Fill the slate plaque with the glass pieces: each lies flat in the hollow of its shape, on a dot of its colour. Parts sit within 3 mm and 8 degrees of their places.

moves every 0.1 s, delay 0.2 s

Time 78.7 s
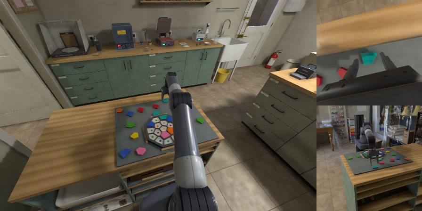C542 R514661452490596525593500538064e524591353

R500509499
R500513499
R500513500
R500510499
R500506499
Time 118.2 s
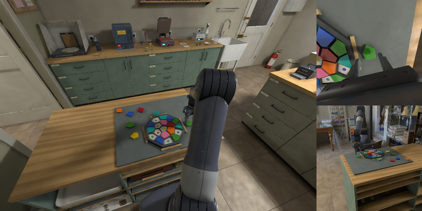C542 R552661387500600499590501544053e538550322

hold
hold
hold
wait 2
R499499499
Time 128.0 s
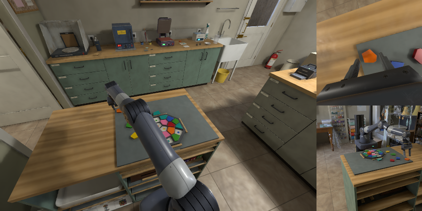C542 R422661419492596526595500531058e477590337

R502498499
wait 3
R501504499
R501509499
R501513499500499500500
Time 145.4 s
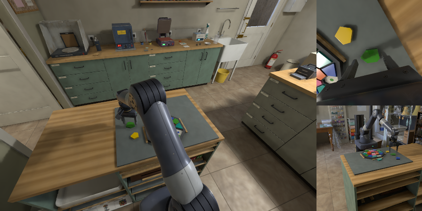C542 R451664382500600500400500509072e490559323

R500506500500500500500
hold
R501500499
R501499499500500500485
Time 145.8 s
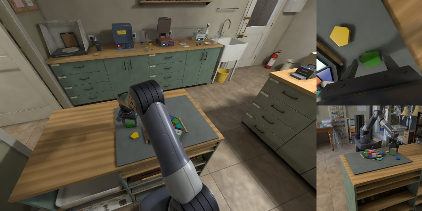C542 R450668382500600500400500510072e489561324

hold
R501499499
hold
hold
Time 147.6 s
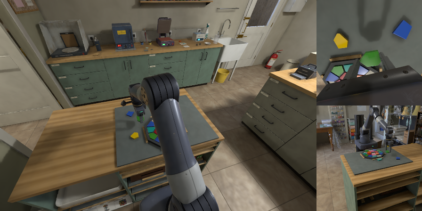C542 R469656387500600499466501594061e500554322

R531500507500553499500
R531501507500553499500
R530502507501552500500
R526504506501545500500
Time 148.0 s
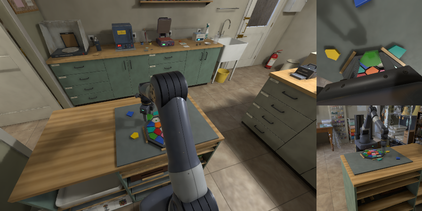C542 R482656390500600499544500590061e506553323

R521505504500537500500
R513506502500524500500
R507506501500511500500
R503505500500504500500
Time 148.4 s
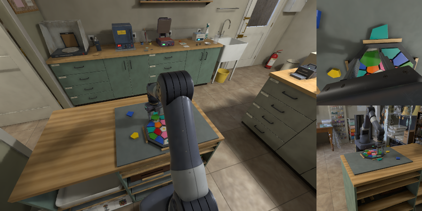C542 R492658393500600500588500547061e511553325

R501503500
hold
hold
hold
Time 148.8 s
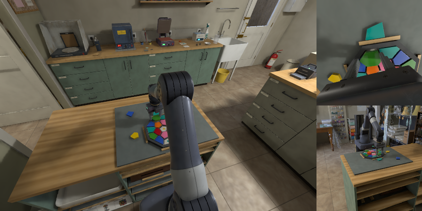C542 R493661393500600500591500542061e511554326

hold
R500501499
R500504498
R500505498
R500504499
R500504499
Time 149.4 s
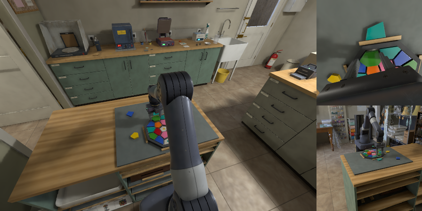C542 R493662393500600500591500542061e511554327

R501504499
hold
hold
hold
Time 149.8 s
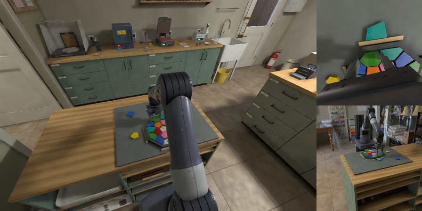C542 R493664393500600500591500542061e511555327

R500499499500500500510
R500499499500500500506
hold
hold
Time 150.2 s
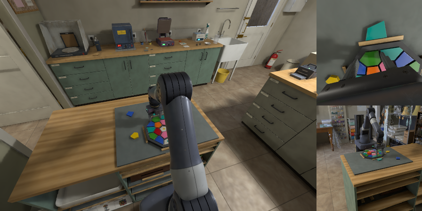C542 R493664393500600500591500542070e511555327

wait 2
R501496500
R501492500
R501488502
R502485506
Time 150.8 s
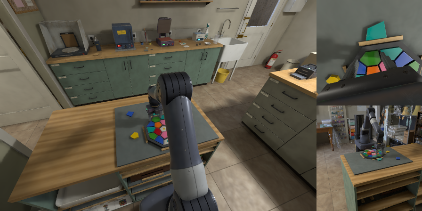C542 R493663393500600500591500542067e511555327

R503487515
R505493524
R506500528500501500500
R505504527
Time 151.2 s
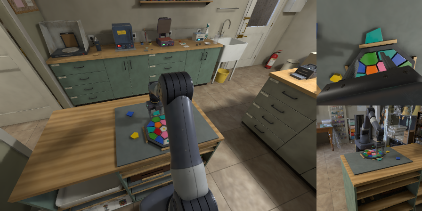C542 R493658398500600500591500542067e511555327

R503506518
R502505509
R502504503
hold
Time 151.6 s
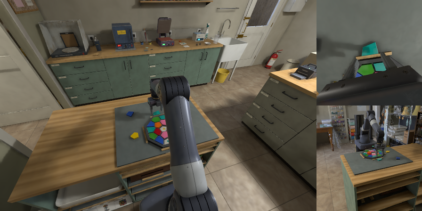C542 R495660408500600500591500541067e512563335

R501501500
hold
hold
hold
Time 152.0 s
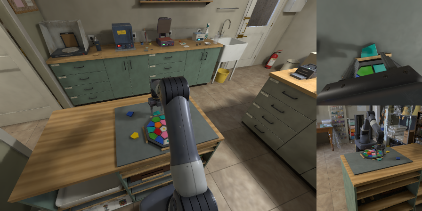C542 R495661409500600500591500541067e512563336

R500504498
R500509498
R500513499
R500514499
R500510499
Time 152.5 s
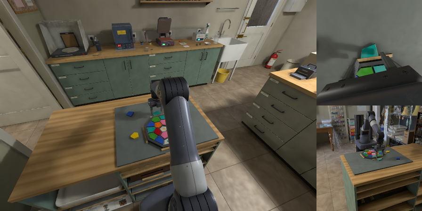C542 R495663409500600500591500541067e511564336

R500505499500499500500
R501502499
hold
R501500499500500500497
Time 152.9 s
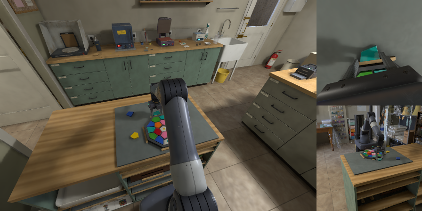C542 R495668408500600500591500542067e511566338

hold
R501500499500500500491
hold
hold
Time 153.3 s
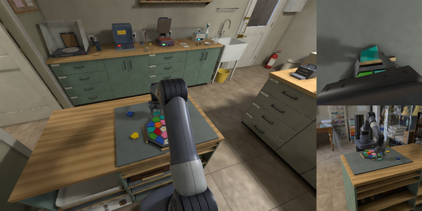C542 R495668408500600500591500542060e511566338

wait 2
R501494499
R501487499
R501479497
R503475491
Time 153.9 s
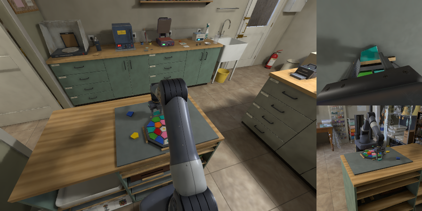C542 R495666408500600499591500542058e511565337

R507477478
R511483464
R515490450
R518496442
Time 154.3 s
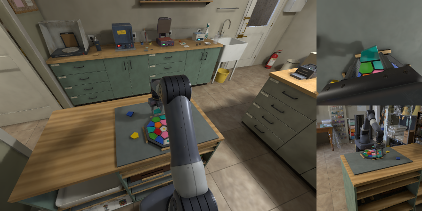C542 R497658402500600500591500542058e514555328

R520499438
R520500437
R520501438
R520502439
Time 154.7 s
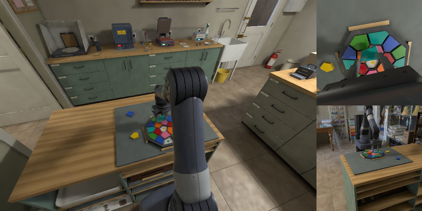C542 R505656377500600500591500542058e518542311

R517504446
R513506457499501500500
R508507473
R505506487
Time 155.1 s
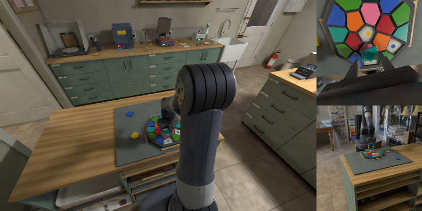C542 R513658353500600500591500542058e522535297

R502505496
R501504499
hold
hold
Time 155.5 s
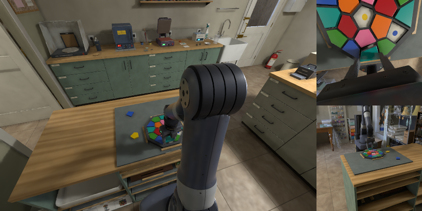C542 R514660348500600499591500541058e522535296

R500499500
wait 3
R500500500
hold
R500500500
hold
hold
R500502500
R500504500501499499500
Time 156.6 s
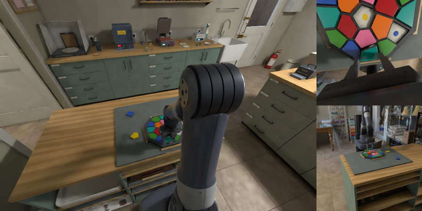C542 R514661348500600499591500541058e522535297

R500505499
R500504499500500500500
R500505500
R500504500
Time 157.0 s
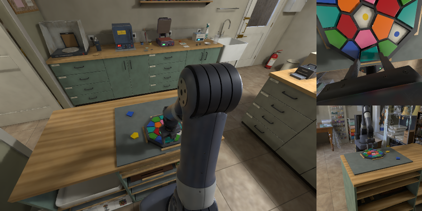C542 R514662348501600500591499542058e522536298

R501502499
hold
R500500500
R500500500
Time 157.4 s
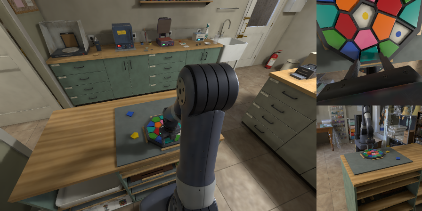C542 R514664348501600500591500542058e522536300

R500500500500500500510
R501500500500500500506
hold
hold
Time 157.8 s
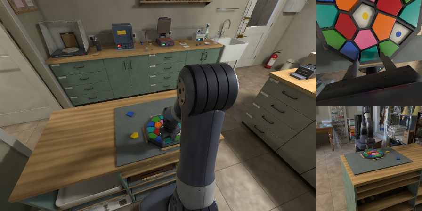C542 R514664348501600500591500542068e522536300

R500500499
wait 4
R501496500
R500492500500500500494
R497488501500498500500
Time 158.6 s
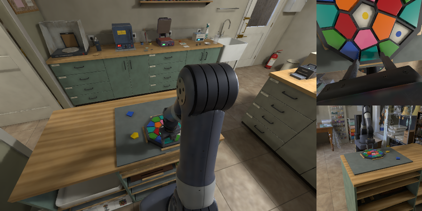C542 R514663348501600500591500541064e522536299

R491486502500495500500
R476487506500487500500
R460491510500478500500
R445495514500470500500
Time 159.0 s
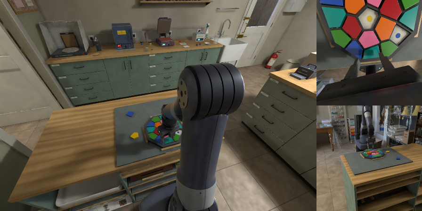C542 R509658349501600500587500550058e520535296

R436498516500464501500
R431501517500462501500
R433503517500463500500
R440504515500467500500
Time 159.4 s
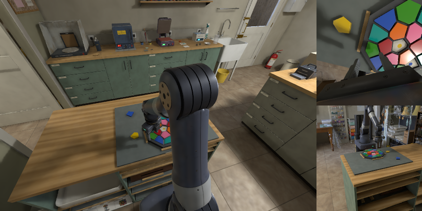C542 R487657355501600500558500582058e513537300

R454505511500474501500
R471506507500483501500
R486506504500492501500
R496505502500497501500
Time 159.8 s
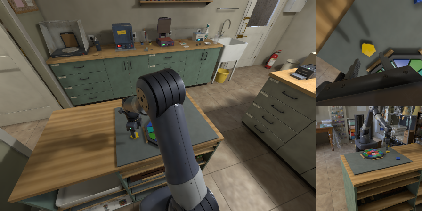C542 R462659360501600500515500599058e499545308

R500503500500499501500
hold
hold
hold
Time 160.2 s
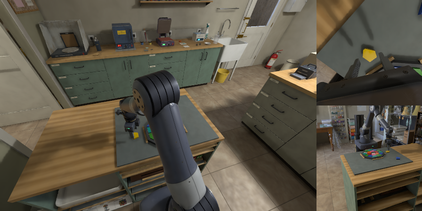C542 R461661361500600500512500599058e497546310

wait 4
R501504499
R501509499
R501513499
R501514500
R501511500
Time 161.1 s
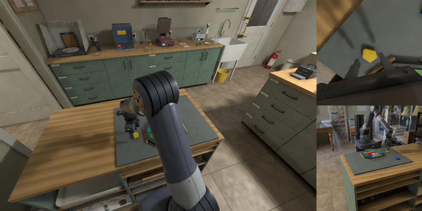C542 R461663361500600500512500599058e497547310

R501506500
hold
hold
R501499499500500500485
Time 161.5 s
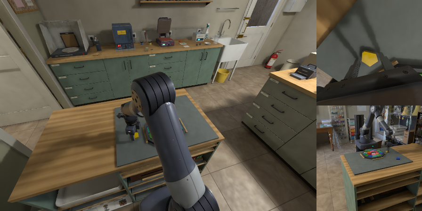C542 R461668361500600500512500599058e495549313

hold
hold
hold
hold
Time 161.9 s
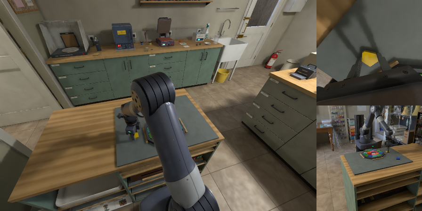C542 R461668361500600500512500599046e495549313

R501500500500500500496
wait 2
R501494500
R501487500500501500500
R502480500500503500500
R505476500500507500500
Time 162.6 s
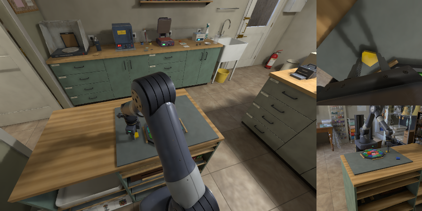C542 R461666361501600500512500599046e496549312

R511478502500517500500
R517484504500527500500
R523491506500537500500
R527496507500545500500
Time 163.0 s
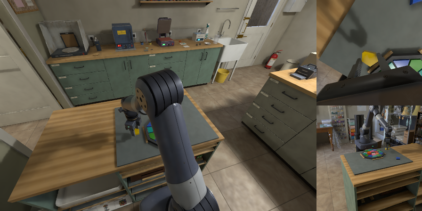C542 R465657362500600500536500593046e501544308

R529499507500548500500
R530500507500549500500
R529500507500549500500
R529500507500549500500
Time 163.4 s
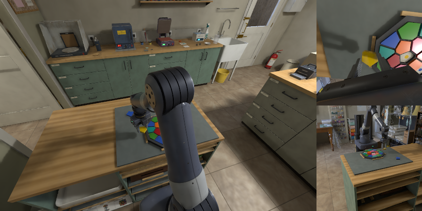C542 R475656365500600499583500556046e505543308

R529499507500548500500
R529499508501549500500
R529499508500549499500
R529499507500549500500
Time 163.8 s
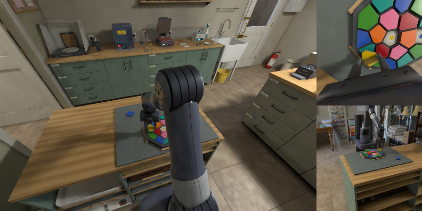C542 R488656368500600499599500485046e510542309

R528501507500548500500
R528502507500547500500
R525504506500542500500
R520506504500533500500
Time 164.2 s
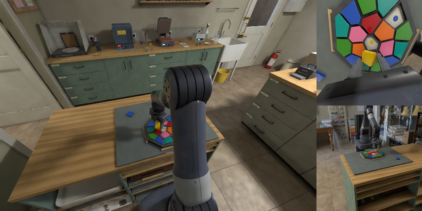C542 R500657372500600499563500422046e515542310

R512507502500521499500
R506507501500511499500
R502505500
R501503500
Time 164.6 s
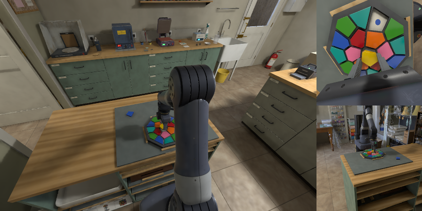C542 R507660374500600499525499403046e518543313

hold
hold
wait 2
R500501499501501501500
R500503499
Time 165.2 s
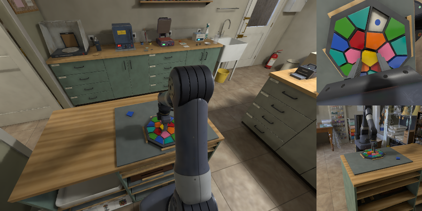C542 R507661374500600499524499403046e518544314

R500504500500501500500
R500505500
R500504499
R501504499
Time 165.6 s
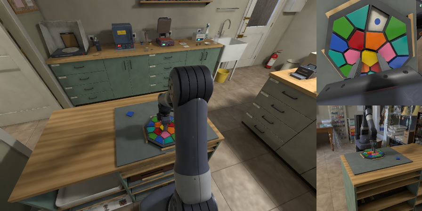C542 R507663374500600500522500402046e518544315

hold
hold
hold
R500499499500500500510
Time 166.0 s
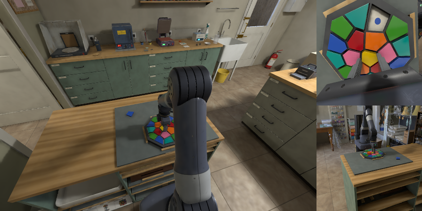C542 R507664374500600500522500402046e518545316

R500499499500500500506
hold
hold
hold
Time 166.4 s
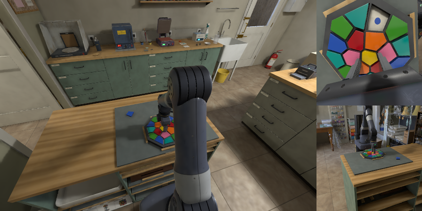C542 R507664374500600500522500402052e518545316

hold
R501496500
R500492500
R498488501500499500500
R493486503500497500500
R482487510500492500500
